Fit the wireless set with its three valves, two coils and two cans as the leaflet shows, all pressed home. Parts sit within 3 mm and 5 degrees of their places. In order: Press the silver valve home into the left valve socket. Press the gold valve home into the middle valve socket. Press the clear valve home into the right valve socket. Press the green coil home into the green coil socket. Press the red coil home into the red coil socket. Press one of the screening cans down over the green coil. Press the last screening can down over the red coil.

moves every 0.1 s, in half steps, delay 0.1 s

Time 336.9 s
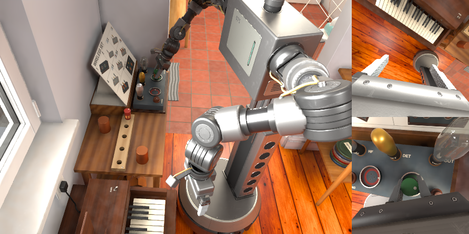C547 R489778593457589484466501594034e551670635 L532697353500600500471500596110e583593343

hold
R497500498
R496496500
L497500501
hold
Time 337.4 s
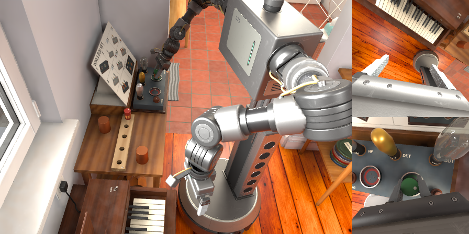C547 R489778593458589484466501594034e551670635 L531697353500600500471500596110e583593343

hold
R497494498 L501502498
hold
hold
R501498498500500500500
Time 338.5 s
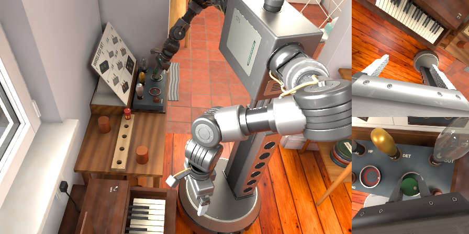C547 R489778593458589484466501594034e551670635 L532697353500600500471500596110e583593343

L500500500
R500500500500500500519
hold
hold
hold
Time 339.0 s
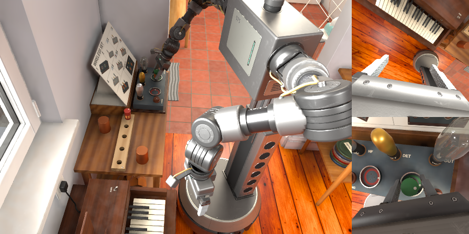C547 R489778593458589484466501594053e551670634 L532697353500600500471500596110e583593343

hold
R503488502
R506472502
R511450502501502498500
R518432497500504500500
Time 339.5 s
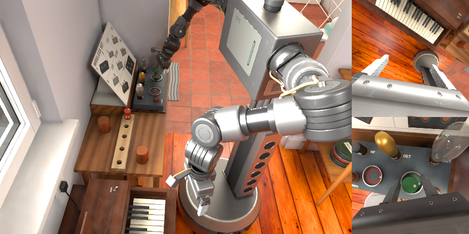C547 R490774593458589484467501594053e550667636 L532697353500600500471500596110e583593343

R515430474501510503500
R506440442501520503500
R492458424501530506500
R485474419503536507500
R481490419503538507500
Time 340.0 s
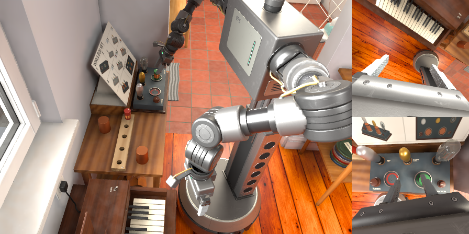C547 R491760582453588493483499599053e547660637 L532698353500600500471500596110e583593343

R478496419505538508500
R477502421505538508500
R474506419505536508500
R471508422503536509500
R471510422503538509500e518640357
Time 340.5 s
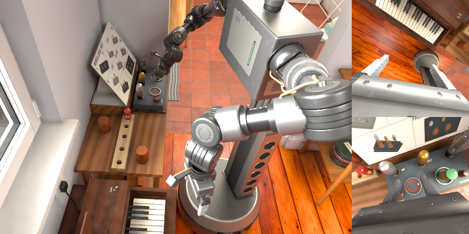C547 R485759560448584513517496598053e547692620 L532697353500600500471500596110e583593343

R475514427503538507500e499606364
R474516426503538507500e469566382
R470516428505538508500e449538398
R468516427505538508500e442526398
R467516426503538507500e442514398
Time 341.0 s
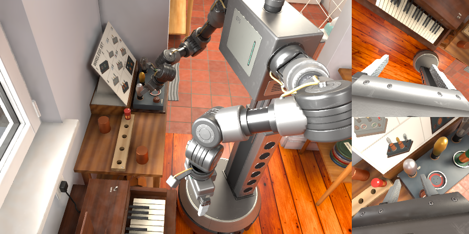C547 R477763540450580533550496586053e543717588 L532697353500600500471500596110e583593343

R467514426503538507500
R464512427503536507500
R461512427503536507500
R458510428503532507500
R457508430501524506500
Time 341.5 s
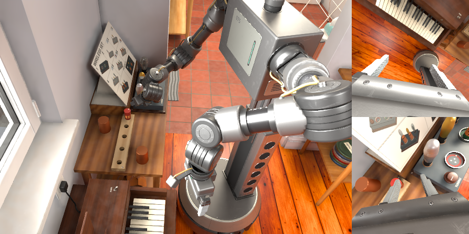C547 R468767521459576551577498564053e527717560 L532697353500600500471500596110e583593343

R465504444501514503500
R477502462499506502500
R489502481
hold
R500500500
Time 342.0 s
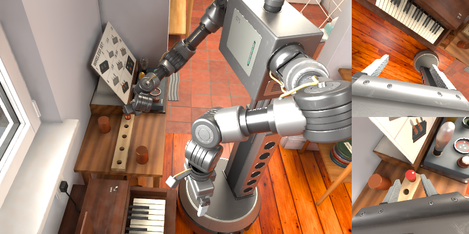C547 R461767510463574556583499556053e517712544 L532698353500600500471500596110e583593343

hold
hold
hold
hold
hold
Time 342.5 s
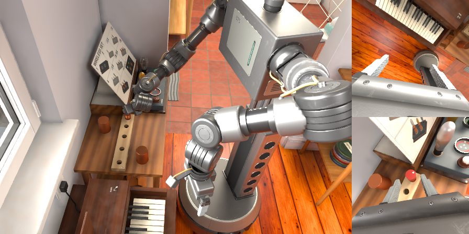C547 R461767510463575555582499557053e517712544 L532698353500600500471500596110e583593343

R496510507497504498495
R490522512493508496500
R485534519487514494500
R484542521482518491500
R488548523480522490500
